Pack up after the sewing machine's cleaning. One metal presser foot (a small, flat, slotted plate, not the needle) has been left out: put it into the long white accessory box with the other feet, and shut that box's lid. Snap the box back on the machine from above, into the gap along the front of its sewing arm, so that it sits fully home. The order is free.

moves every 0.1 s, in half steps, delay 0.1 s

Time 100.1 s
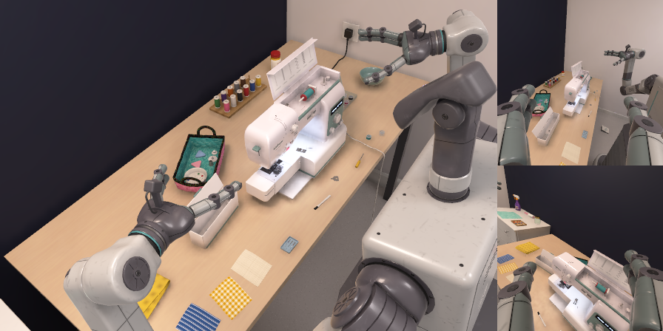C545 R568645487404525513505468594126t500425646i512574647m488574647e647721482 L468640379536518592593491466126t500575645i512426647m488426647e475712289

R502498499 L502498499
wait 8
R502500501498502499500 L500500500499500498500t500499500i500501500m500501500
R501510513483516495500t500506500i500494500m500494500 L497520505489496481500t500494500i500506500m500506500
R502522525465532493500t500512500i500489500m500489500 L490542514475490461500t500488500i500512500m500512500
R502528532457540491500i500489500m500489500 L487554517469486451500t500488500i500512500m500512500
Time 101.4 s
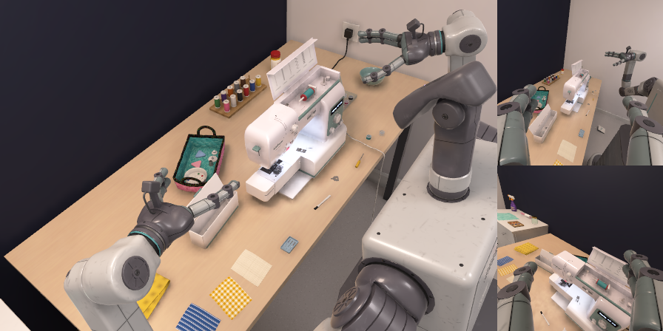C545 R568647489406528518511475596125t500428646i512570647m488570647e648720482 L467643380535520591593481468124t500571646i512430647m488430647e475712289

R505528530454542492500t500510499i500490499m500490499 L487556519470486449500t500490500i500511500m500511500
R505528530454542492500t500507500i500489500m500489500 L485556519470486449500t500493500i500504500m500504500
R505528530456544495500t500506500i500489500m500489500 L482558520468484448500t500495500i500504500m500504500
R507526529459544498500t500505500i500488500m500488500 L482554520469484451500t500502500i500503500m500503500
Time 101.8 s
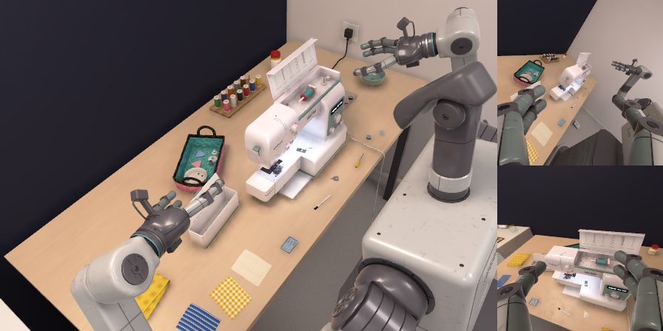C545 R568653496415541533539505592098t500441646i512556647m488556647e654716483 L464655384535527590581443486100t500559646i512441647m488441647e478711282

R509526527458546502500t500506500i500489499m500489499 L482558520470482449500t500489502i500514501m500514501
R510524525460546504500t500507500i500489494m500489494 L480556520469480451500t500500499i500502500m500502500
R510524523462548505500t500508500i500488489m500488489 L478558521469480451500t500493500i500505500m500505500
R511524519463548507500t500509499i500487485m500487485e523470506 L478558521469480453500t500503498i500495499m500495499
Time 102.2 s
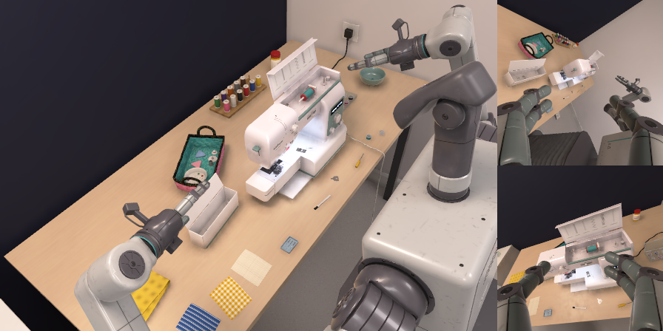C545 R570659502427551546565530569077t500448646i512542644m488542644e658711484 L460668388535535587555417511088t500554647i512449647m488449647e479709278

R510524517465548509500t500509495i500489489m500489489e531466502 L476560521469478453500t500502499
R510522517466550512500t500509492i500490494m500490494e523470506 L476560521469476453500
R512522518467552514500t500509488i500490498m500490498e524466504 L474562522469474453500
R509524515469550517500t500512488i500494500m500494500e526466503 L473564524471474453500
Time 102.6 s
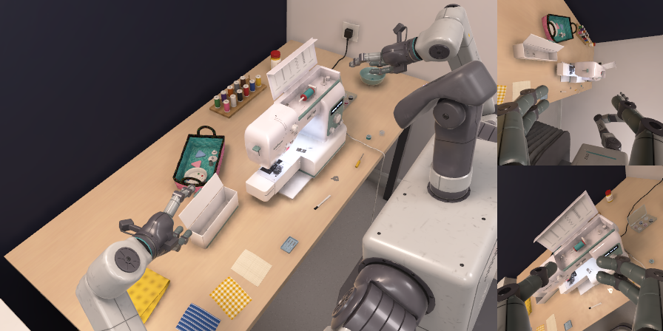C545 R572665507441559555581549533051t500460640i512528631m488528631e663705485 L455681393535542584521409537094t500556645i512445647m488445647e478704276

R507524512471550517500t500510492i500495500m500495500e519468505 L473562524470474455500
R508524510472552522500t500508496i500496500m500496500e518468503 L471566525468472455500
R506524510474552522500t500506499i500497500m500497500e518466503 L471564525470472455500
R504528507475552525500t500505500e512470503 L473568526470470455500
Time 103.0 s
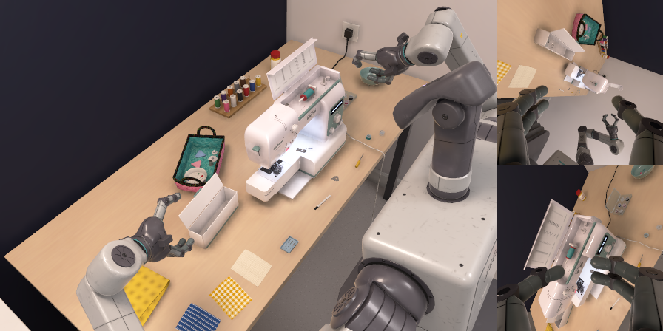C545 R574671510454564561577563492033t500472630i512521631m488521631e667699485 L448695399534549580483419556094t500556645i512445647m488445647e475703278

R500528506477552525500t500504500 L471568525470468457500
R498530506476550527500t500505499i500498499m500498499 L468570527470468457500
R495530505478550529500t500502500i500500499m500500499 L468570529469468459500
R493534502479550532500t500502499i500498499m500498499e507472506 L470572529471466460500
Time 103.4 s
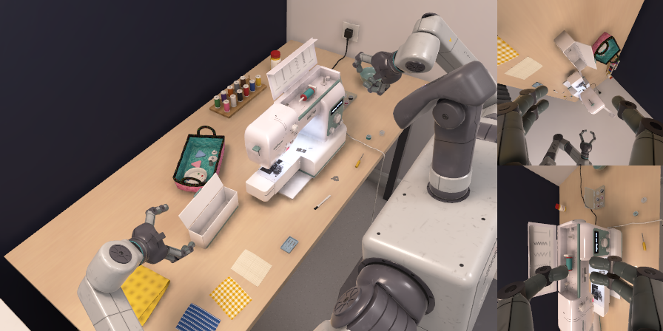C545 R574677511465568565555571456025t500477629i512519630m488519630e668695486 L442710404533555576448444564094t500556645i512445647m488445646e473704283

R492536500482550530500t500501500i500501500m500501500e508466508 L474570528473468462500
R488540497483550533500e504472509 L478572527476470467500
R486540496485548535500 L482568530478474472500
R483546495484548537500t500501500 L492568531483480477500
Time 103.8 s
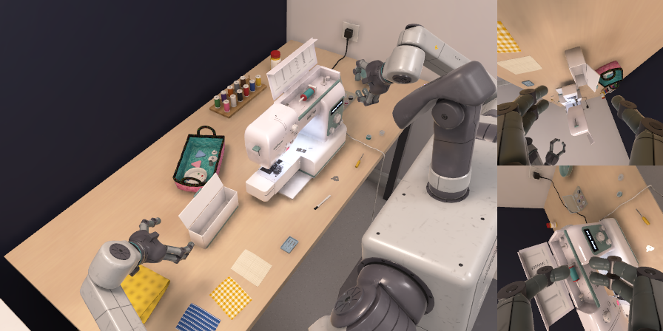C545 R571686512473569568518573434024t500478629i512520630m488520630e669690488 L436726411532561572423473557094t500556645i512445647m488445646e470706291

R481550495484546537500 L500564533488484484500
R479552493484546537500 L508562533492490492500
R478554490484544539500 L516560533
R474556487485544542500e488470515 L520558534498498499500
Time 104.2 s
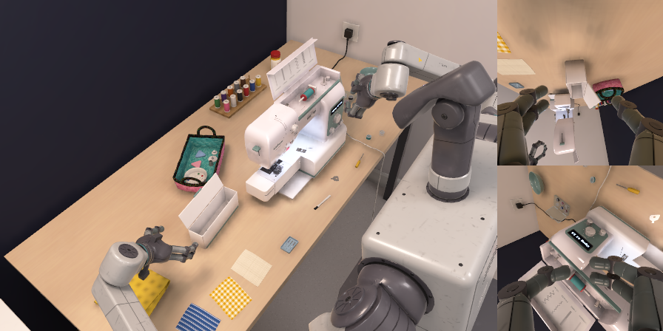C545 R567697511478570568476564427024t500479629i512520630m488520630e668687490 L436740418532563570416486552094t500556645i512445646m488445646e470711298

R473560485485544542500 L521558530
R473560485485544542500 L513534520
R472562482485542544500e472530511
R470562480484540545500e469568500
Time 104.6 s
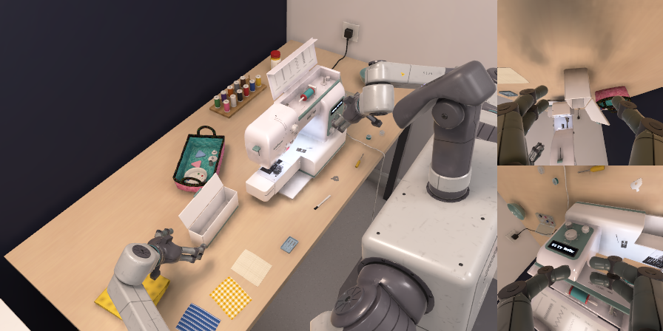C545 R562708509479570568442547434024t500479629i512520630m488520630e664681493 L440750423532564570415487551094t500556645i512445646m488445646e472715303

R470562480485538544500e470588490
R469558486486534540500
R466558489487530536500
R463552499491524529500
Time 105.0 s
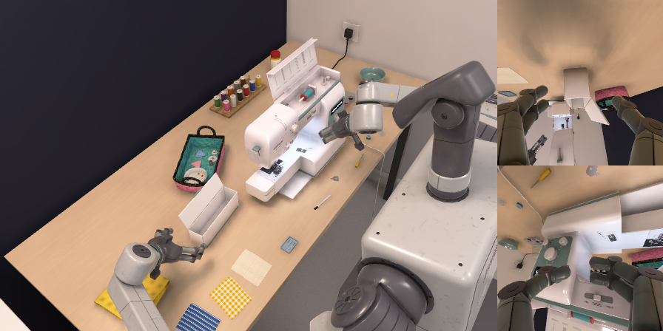C545 R555721506476570567416519450024t500479629i512520630m488520630e659697492 L440749423532564570415486551094t500556645i512445646m488445646e472715303

R461546506493518521500
R459542516496512514500
R456538526497506510500
R455536532
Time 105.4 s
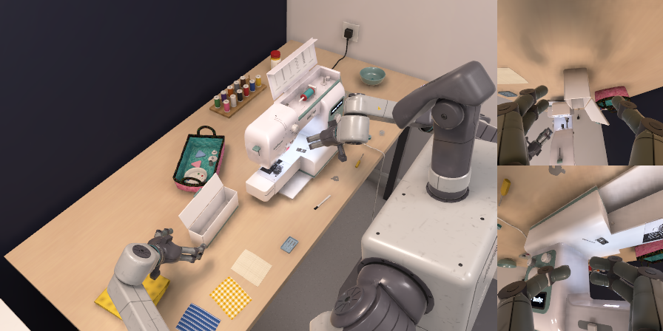C545 R545733508474570567407502463024t500479629i512520630m488520630e652711488 L439750423532564570415486551094t500556645i512445646m488445646e472715303

R459530531499500502500
R472518520
hold
hold
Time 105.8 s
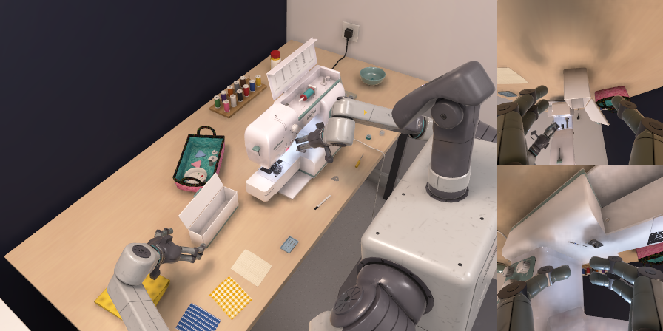C545 R538738513474570567407500463024t500479629i512520630m488520630e646717486 L439750423532564570415486551094t500556645i512445646m488445646e472715303

hold
hold
hold
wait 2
R504496499 L502494499
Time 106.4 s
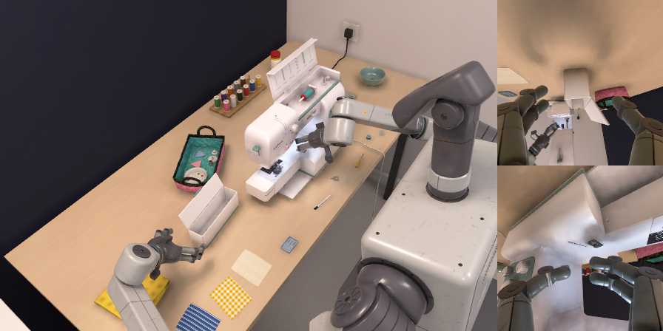C545 R538738513473569567407500463024t500479629i512520630m488520630e646717486 L439750423532564570415486551094t500556645i512445646m488445646e472715303

R504494499
hold
hold
hold
R494506509503500503500e496490509 L513508514
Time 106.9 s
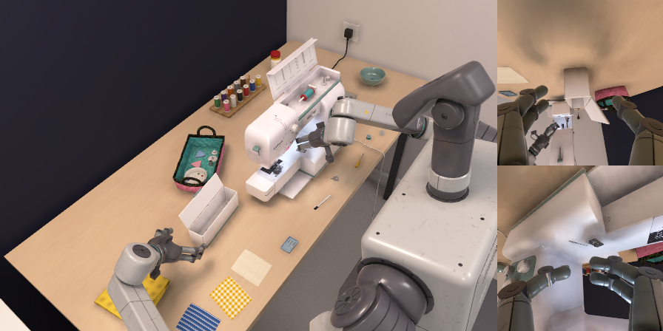C545 R539738513473569567407500463024t500479629i512520630m488520630e646717486 L440749423532564570415486551094t500556645i512445646m488445646e472715303

R485516519507500504500e492472523 L524520529
R479520524507500504500e488460532 L527526538
R479518524506500502500e483458533 L523524537
R480514520506498502500e480464528 L523518533
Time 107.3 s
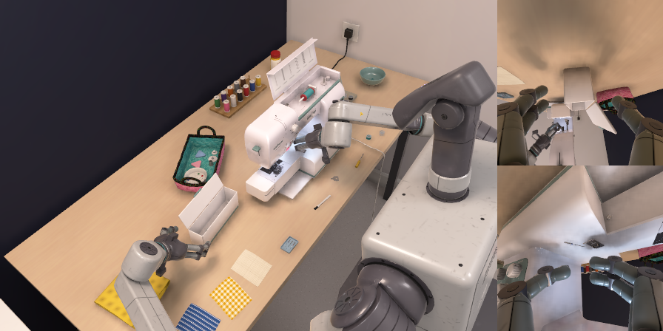C545 R536741516472566569407500463024t500479629i512520630m488520630e645712490 L443753428532564570415486551094t500556645i512445646m488445646e472717306

R480510515e479474524 L522514528
R487508509e484484514 L520510526
R495508503499500502500e490490508 L517506523t500495500i500503500m500503500
R501510498e495492505 L511500515502498501500t500493500i500505500m500505500
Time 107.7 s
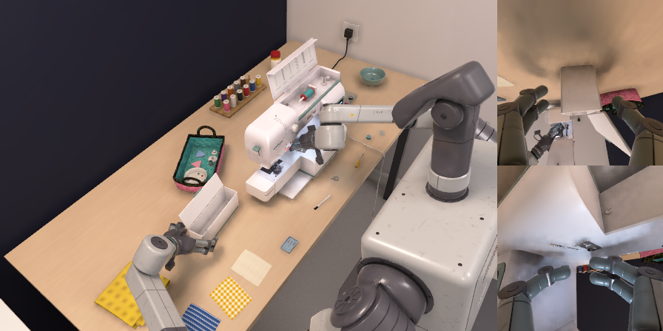C545 R532744520472564571407501462024t500479629i512520630m488520630e642706495 L447757435532564570415486551094t500556645i512445646m488445646e473719311

R502510499e495494505 Li500505500m500505500
Re495498503 Lt500497500i500505500m500505500
R503500497498500499500 Li500505500m500505500
R508500494491496496500i500500501 Li500505500m500505500
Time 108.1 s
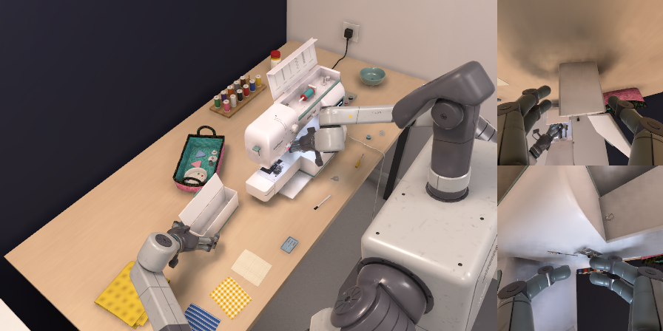C545 R532746520471564571407500463024t500479629i512520630m488520630e642704496 L448757437531563571415486550084t500550645i512449646m488449646e474720312

R515500489482492491500 Lt500498500i500505500m500505500
R518500488476488488500 Lt500497500i500505500m500505500
R519502489477486486500 Lt500496500i500505500m500505500
R519502489477486486500i500500501 Lt500496500i500505500m500505500
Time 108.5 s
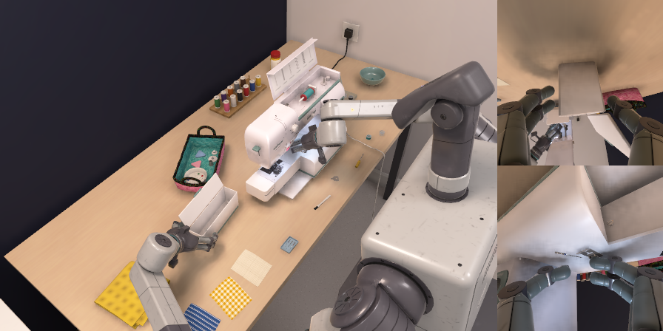C545 R534746518471573562409500458024t500479629i512520630m488520630e644701497 L448757437531563571415486550076t500549645i512455646m488455646e473720312

R518504488475486485500 Li500505500m500505500
R516504488474484487500 Lt500497500i500505500m500505500
R515504489478484488500 Lt500495500i500505500m500505500
R512502493486488492500 Lt500495500i500505500m500505500
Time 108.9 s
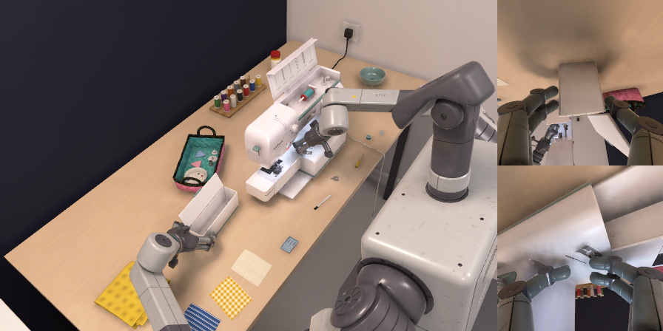C545 R536746516473583548413501451024t500479629i512520630m488520630e647697497 L448757437531563571415486550068t500545645i512460646m488460646e474720312

Ri500501502 Lt500495500i500505500m500505500
R505500497499498498500 Lt500495500i500505500m500505500
R502500499 Lt500495500i500505500m500505500
Lt500495500i500505500m500505500
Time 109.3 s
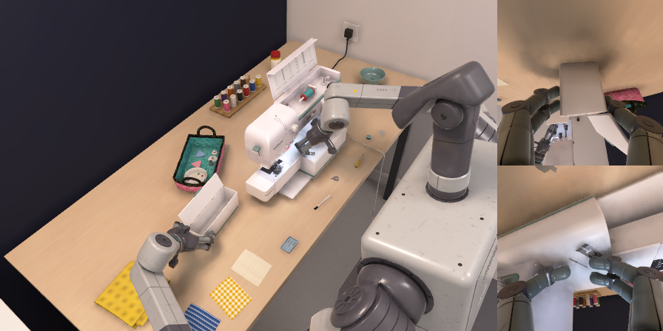C545 R538747515474588539417500445024t500479629i512520630m488520630e648696498 L448757437531563571415486550056t500539645i512466647m488466646e474720312

Lt500501500i500499500m500505500
Ri500502501 Lt500495499i500504499
Lt500482496i500514497m500512497
Lt500469491i500523494m500521494
Lt500466489i500526493m500524492
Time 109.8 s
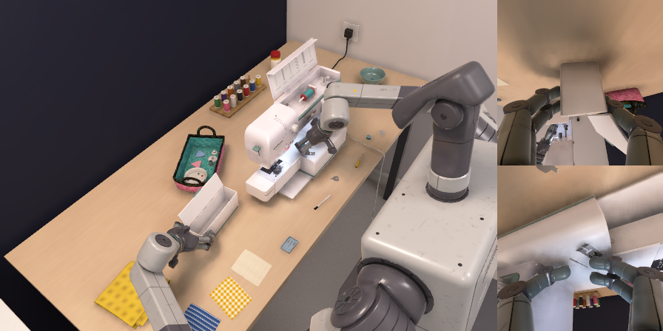C545 R538747515474588539417500445024t500479629i512520630m488520630e647696498 L448757437531563571415486550052t500537645i512467646m488470647e474720312

R503502497 L501494496i500527492m500526492
R510502494i500502502 L500484492503500497500
R515500491 L502474484503502495500
R519500490 L503472472503504495500
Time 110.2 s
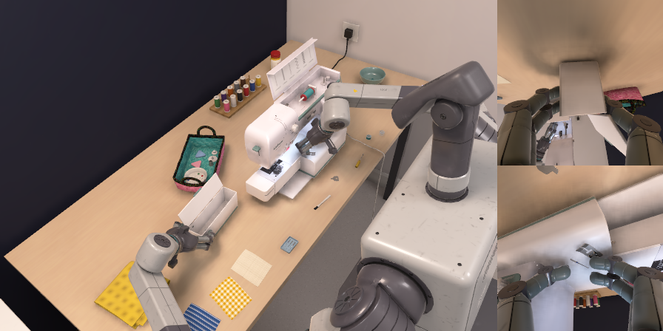C545 R539747515474588539417500445024t500479629i512520630m488520630e648695498 L448756436532562571415487550049t500535645i512468646m488470647e473720311

R519502489 L502472459505504495500
L503478441505504495500
L504486427503506497500
R503496497499496498500 L506492415502508499500
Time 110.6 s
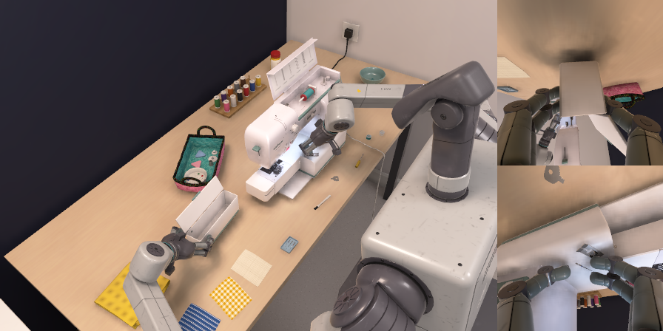C545 R541747513474588539417500445024t500479629i512521631m488520630e651693497 L449751426536560572416488553049t500535645i512468646m488470647e474719304

R502490494497492495500i500500501 L505494408502510499500
R502486494496486493500 L507498411501510498500
R500486494494482492500i500499499 L506502421500510500500
R500490492490476489500 L506506437
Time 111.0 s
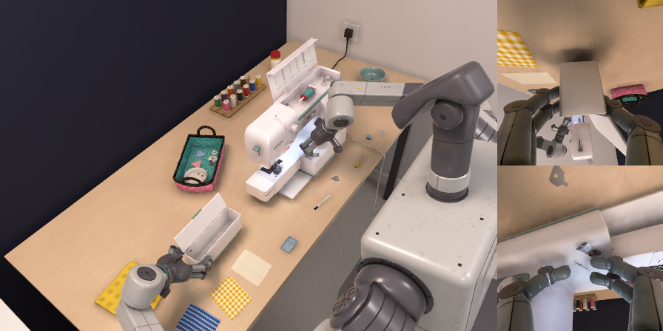C545 R541745512475590535421501439025t500479629i512521632m488520630e650693498 L449751408541559569419489558049t500535645i512468646m488470647e476715290

R501494488488474489500i500499499 L505510456502504499500
R503498488487472486500 L503514474501504498500
R503498488487470486500 L502518484
R501498488487470486500 L500516494
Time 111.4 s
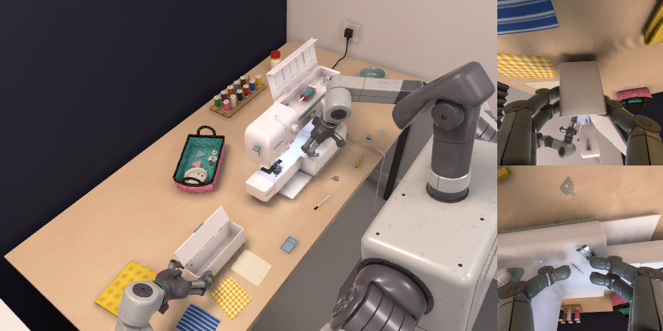C545 R541745510477595522434502425024t500479629i512520631m488520630e649693498 L450754400543559568421489560049t500535645i512468646m488470647e479713283

R502498486487470486500 L501518496
R502500486487470486500 L502510499
R501500488489472487500
R502498492492482492500
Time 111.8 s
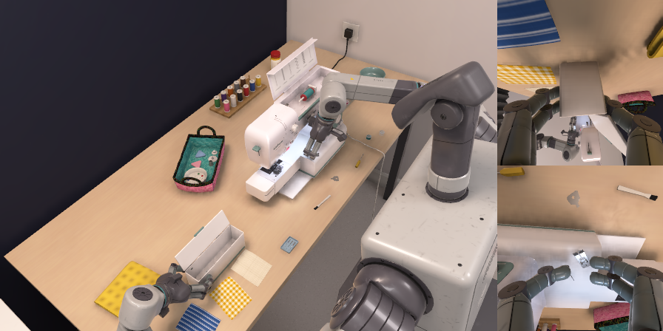C545 R541745507483598509452500413024t500479629i512520631m488520630e646694499 L450757400544559568421489561049t500535645i512468646m488470647e479714284

hold
hold
hold
R502498499
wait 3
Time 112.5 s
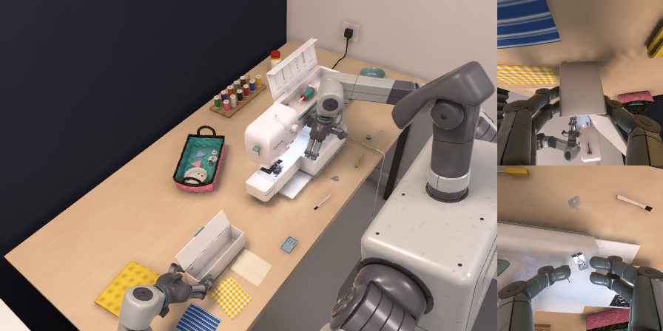C545 R541745506485599506456499410024t500479629i512520631m488520630e644695499 L450757400544559568421489561049t500535645i512468646m488470647e479714284

R501502498499500496500t500496500i500504500m500504501
R499508498
R499510498497500495500
R501510498497500495500
R501510498499500496500m500501500
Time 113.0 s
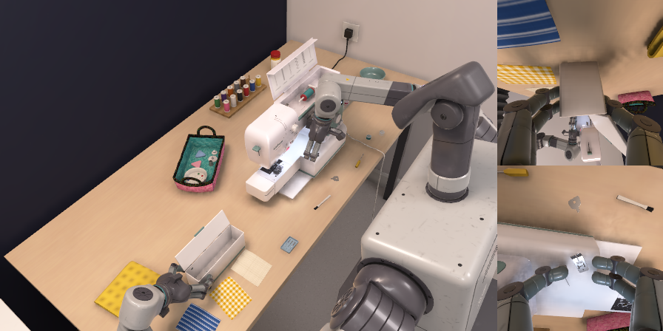C545 R541747506488599505456499410031t500476629i512524631m488523631e642697499 L450757400544559568421489561049t500535645i512468646m488470647e479714284

R501510498
R501506498
hold
hold
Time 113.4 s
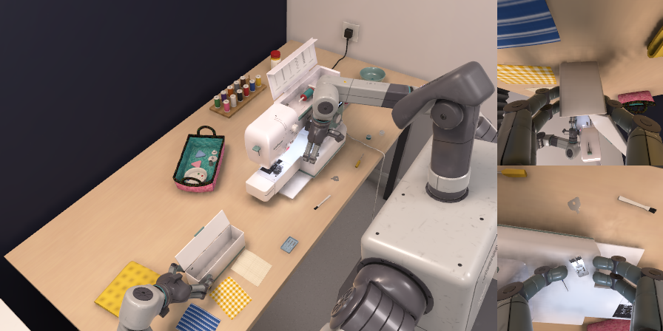C545 R541749506490599504456499410032t500475629i512524631m488524631e641698499 L450757400544559568421489561049t500535645i512468646m488470647e479714284

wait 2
Rt500505501i500495500m500495500
hold
Ri500495500m500495500
Ri500495500m500495500
Rt500501501i500495500m500495500
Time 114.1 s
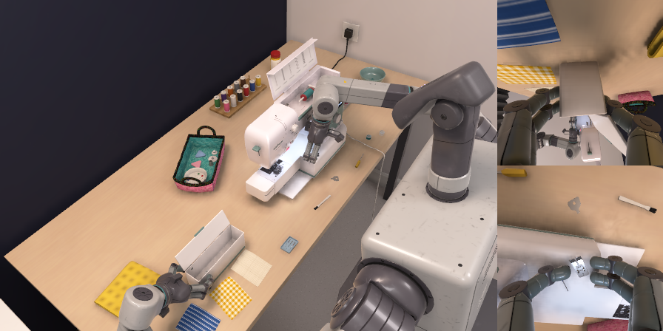C545 R541749506490599504456500410023t500480629i512520631m488520631e641698499 L450757400544559568421489561049t500535645i512468646m488470647e479714284

Rt500502501i500495500m500495500
Rt500503501i500495500m500495500
Ri500495500m500495500
Rt500503501i500495500m500495500
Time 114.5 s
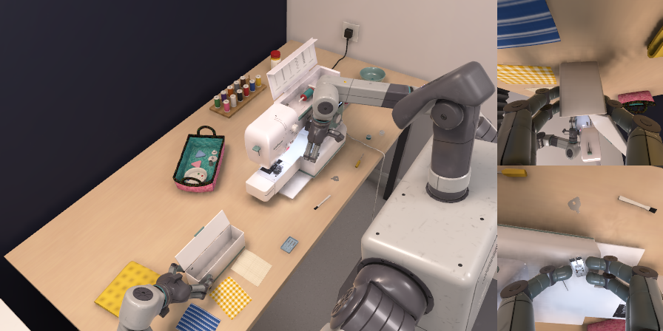C545 R541749506490599504456500410016t500482629i512514631m488514631e641698499 L450757400544559568421489561049t500535645i512468646m488470647e479714284

Rt500503501i500495500m500495500
Rt500504501i500495500m500495500
Rt500500499i500499499m500499499
Rt500502498i500498498m500498498 Lm500527491
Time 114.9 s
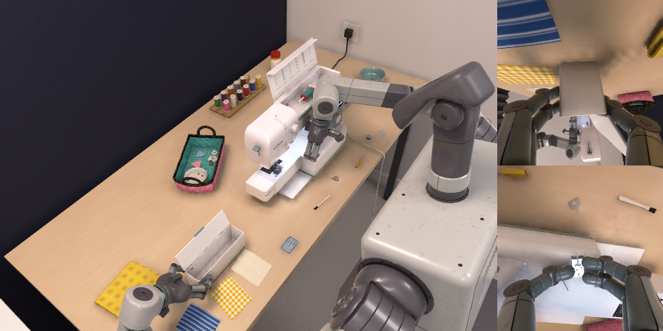C545 R541749506490599504456500410009t500484630i512510631m488510631e641698499 L450757400544559568421489561049t500535645i512468646m488470647e479714284

R502502499
hold
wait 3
R503492497
R505486495
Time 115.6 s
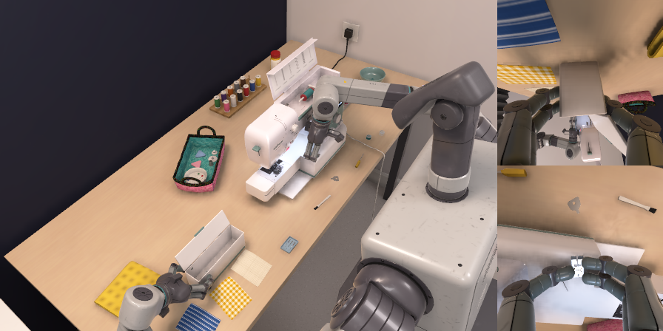C545 R541749506490599504456499410008t500484629i512510630m488510630e641698499 L450757400544559568421489561049t500535645i512468646m488470647e479714284

R505480497500500500500
R505480497
hold
hold
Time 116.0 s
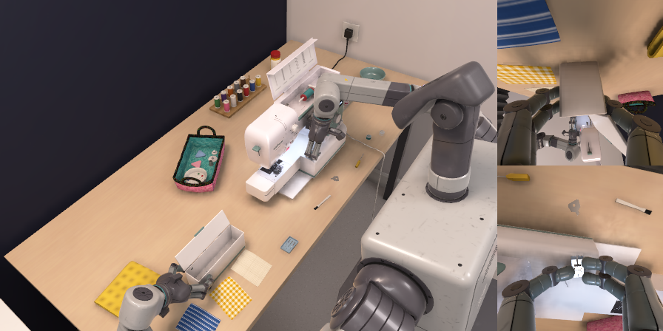C545 R542746506490599504456499410008t500484629i512510630m488510630e641697499 L450757400544559568421489561049t500535645i512468646m488470647e479714284

hold
R510486484507506512500
R519476468514512524500
R520472456517514529500
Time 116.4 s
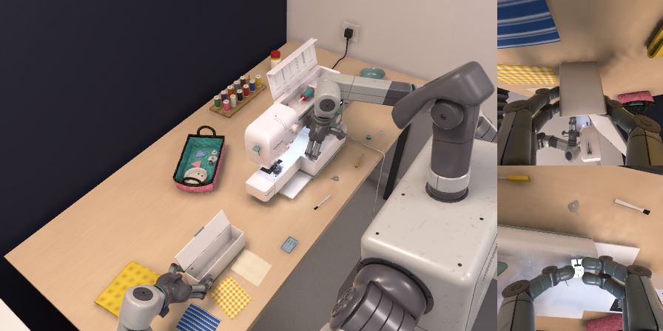C545 R542745505488599506455500411008t500484629i512510630m488510630e643696499 L450757400544559568421489561049t500535645i512468646m488470647e479714284

R515476450517512529500
R502478445516510527500
R491480438514510526500
R477484430512508524500
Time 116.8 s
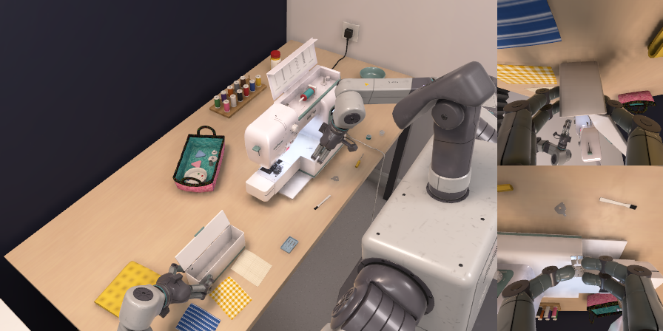C545 R544740495469593520447501415008t500484629i512510630m488510630e655686497 L450757400544559568421489561049t500535645i512468646m488470647e479714284

R467488421513508520500e462548503
R454490416512506518500
R445490407512504518500
R442494404511504515500
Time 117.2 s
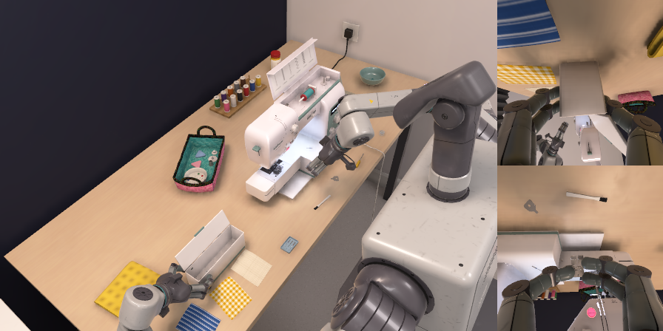C545 R537738480457585531442500418008t500484629i512510630m488510630e649694497 L450757400544559568421489561049t500535645i512468646m488470647e479714284

R440492406509504513500
R435494407508504510500
R434494411506504508500e375570464
R433496417501502502500e374554459
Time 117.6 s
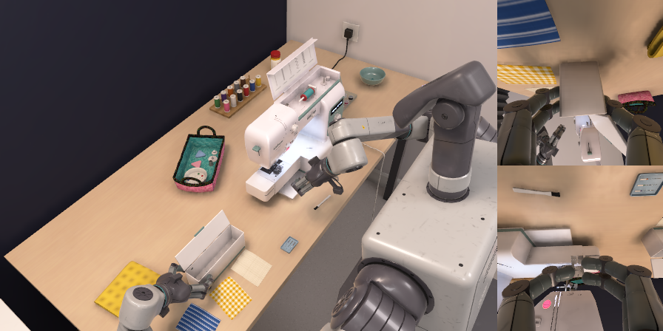C545 R525737464451579537440500420008t500484629i512510630m488510630e627714493 L450757400544559568421489561049t500535645i512468646m488470647e479714284

R425498416497500497500e370544452
R423500424494500492500e371518456
R418500427490500489500e371492463
R417500431488500484500e373466471
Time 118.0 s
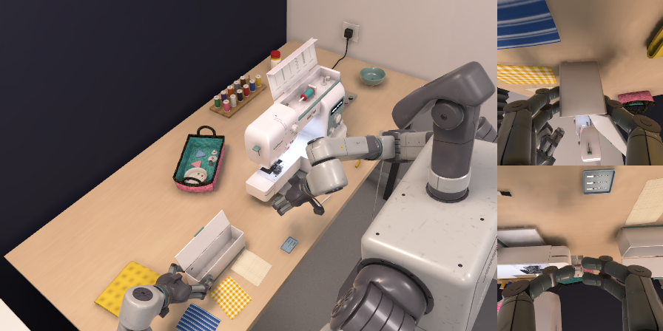C545 R508737445452580537439500421008t500484629i512510630m488510630e600723484 L450757400544559568421489561049t500535645i512468646m488470647e479714284

R416502433486500482500e379454473
R415500437486500482500e390456461
R420504442484500481500e406460457
R422502451482498481500e419466452
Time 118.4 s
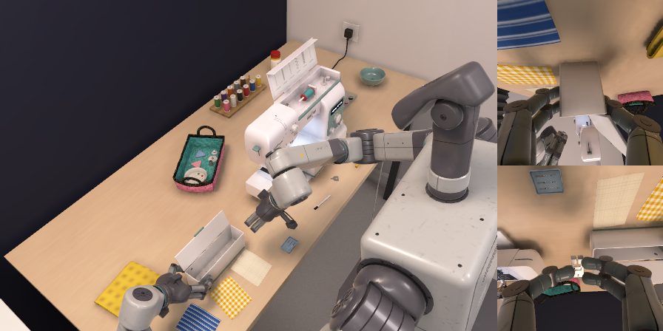C545 R490738431463588530438501421008t500484629i512510630m488510630e575715477 L450757400544559568421489561049t500535645i512468646m488470647e479714284

R425504462481498478500e429472448
R434506475479498476500e439466457
R439508486480500474500e446462461
R442508500478500474500e449466458
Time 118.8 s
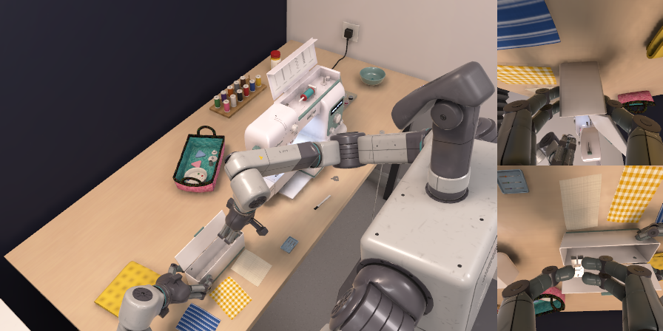C545 R475740422478596518439501421008t500484629i512510630m488510630e560708468 L450757400544559568421489561049t500535645i512468646m488470647e479714284

R450508503478500474500
R470506505486500484500
hold
hold
